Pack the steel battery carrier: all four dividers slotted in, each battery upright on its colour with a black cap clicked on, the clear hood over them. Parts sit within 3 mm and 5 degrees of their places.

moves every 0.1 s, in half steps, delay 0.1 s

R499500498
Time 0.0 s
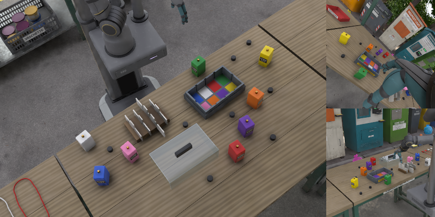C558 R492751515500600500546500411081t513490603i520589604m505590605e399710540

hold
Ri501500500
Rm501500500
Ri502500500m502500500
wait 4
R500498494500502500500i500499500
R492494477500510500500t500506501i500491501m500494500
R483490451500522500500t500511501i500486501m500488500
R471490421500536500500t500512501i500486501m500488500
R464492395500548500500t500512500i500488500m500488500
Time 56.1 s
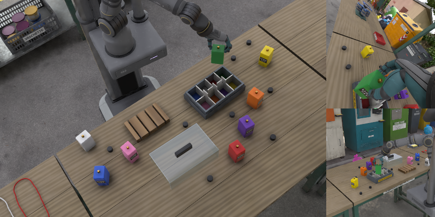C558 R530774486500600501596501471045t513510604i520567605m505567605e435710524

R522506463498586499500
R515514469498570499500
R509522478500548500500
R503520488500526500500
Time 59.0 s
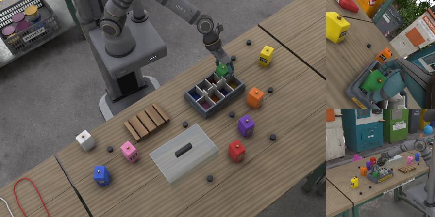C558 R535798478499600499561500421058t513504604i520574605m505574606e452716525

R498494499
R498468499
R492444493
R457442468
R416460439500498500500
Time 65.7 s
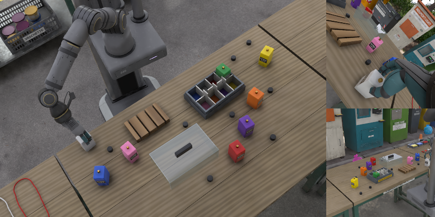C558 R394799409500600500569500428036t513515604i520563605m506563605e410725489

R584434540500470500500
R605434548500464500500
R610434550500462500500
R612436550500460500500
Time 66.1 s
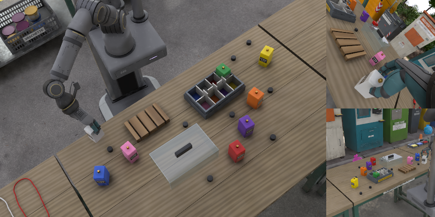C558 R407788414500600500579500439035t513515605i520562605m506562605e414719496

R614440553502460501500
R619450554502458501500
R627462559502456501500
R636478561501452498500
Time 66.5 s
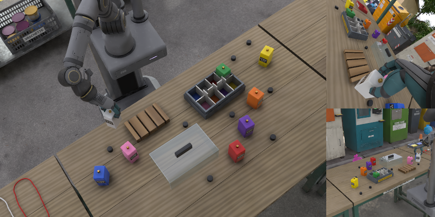C558 R427778423499600500592501460035t513515605i520562605m506562605e419713505

R639488564501450498500
R643496566501448498500
R643498566500450500500
R643498566500450500500
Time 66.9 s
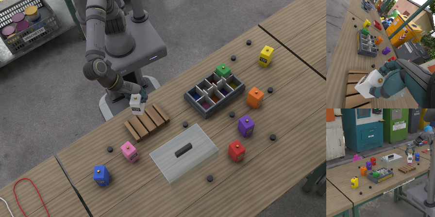C558 R452775435500600500599500489035t513515605i520562605m506562605e423711511

R641498565500450500500
R641498565501450498500
R641498565502450499500
R639498564502450499500
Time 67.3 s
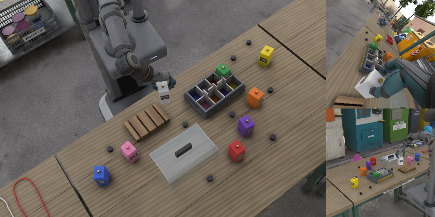C558 R477775446499600499598501520035t513515605i520562605m506562605e428712510

R636500563500452500500
R627502559501456498500
R614506553501460498500e560530474
R586514540501470498500
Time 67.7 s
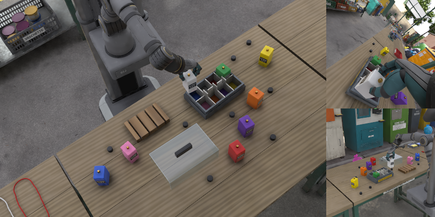C558 R502775457499600500588501548035t513515605i520562605m506562605e436716505

R559522526500478500500
R530520513
hold
R500500500499500498500
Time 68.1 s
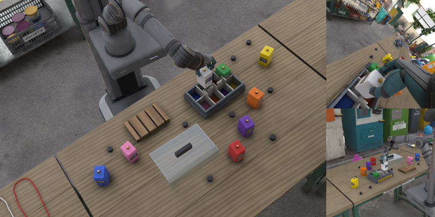C558 R514779463499600500579501561035t513515605i520562605m506562605e444720502

hold
hold
R498516501t501515497i500494499m499493499
R498534501501500502500
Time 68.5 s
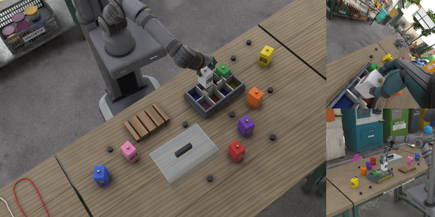C558 R515779463500600500579500561035t513515605i520562605m506562605e444720502

R498554501
R498560499
R498562499
R498560499
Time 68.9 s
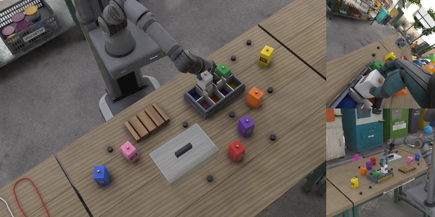C558 R515786464499600500579501561035t513515605i520563605m505563606e445721501

R498550499
R498538499
R498520499
hold
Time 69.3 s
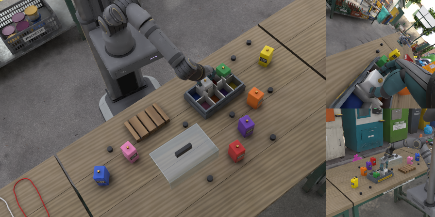C558 R515797464499600500579501561035t513515605i520563605m505563606e446723498

hold
R500500500t500511498i500495499m500495498
Rt500504500i500498500m500498500
Rt500499500i500501500m500501500
Rt500499500i500502500
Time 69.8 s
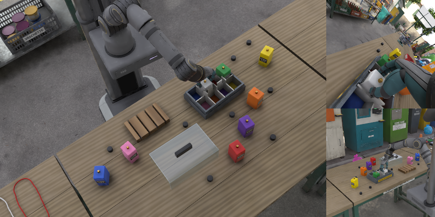C558 R515798464499600500579501561037t513514605i520563605m505563606e446724498

Rt500499500i500502500m500502500
Rt500498500i500503500m500503500
Rt500495500i500505500m500507500
Rt500489499i500510500m500511499
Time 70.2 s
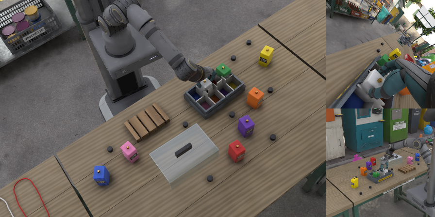C558 R515798464499600500579501561042t513511605i520566605m505566606e446724498

Ri500510500m500510499
Rt500494500
hold
hold
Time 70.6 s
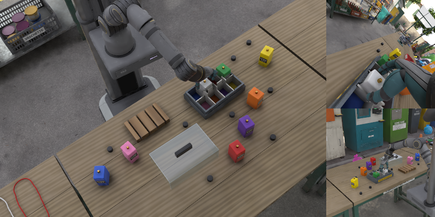C558 R515798464499600500579501561063t513501605i520576606m505577605e446724498

R498494499
R498470499
R493444494500502500500
R470432474500518500500
R443440447500536500500
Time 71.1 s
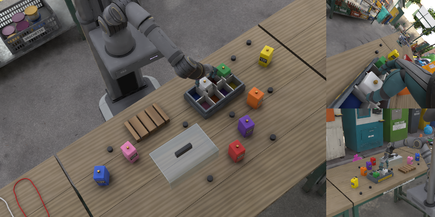C558 R515794464499600500579501561063t513502605i520576606m505577605e445722499

R413462422500554500500
R397482405501564498500
R388496398500570500500
R387498395500572500500
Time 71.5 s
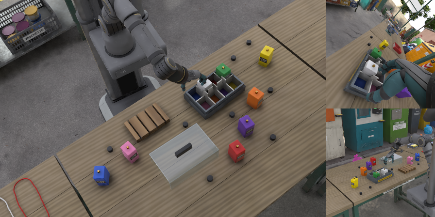C558 R502786452499600500593501537063t513502605i520576606m505577605e438718502

R387498397500572500500
R385500397500570500500
R385500397500570500500
R387500395499570502500
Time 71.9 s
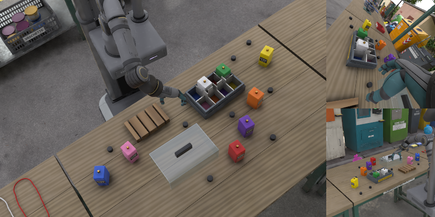C558 R482786434500600501600500494063t513502605i520576606m505577605e431716502

R387500395498572501500
R387500397498572501500
R387500397498572499500e497518474
R390500399500570500500
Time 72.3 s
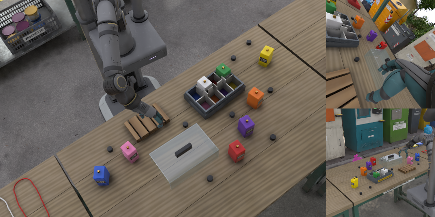C558 R459786413500600501585500447063t513502605i520576606m505577605e428717500

R394502402500568500500
R399504405499564502500
R403508411498562501500
R409508414498558501500
